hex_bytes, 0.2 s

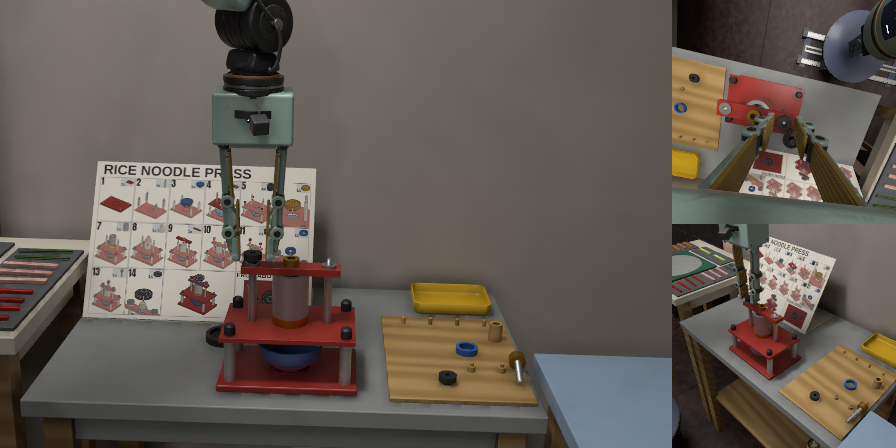R -116 423 1253, 0 100 0, -100 0 -7, 39. Camera 1406, 1 30 96, 100 -3 0

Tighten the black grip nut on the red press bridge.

8008008007FD800416C7C
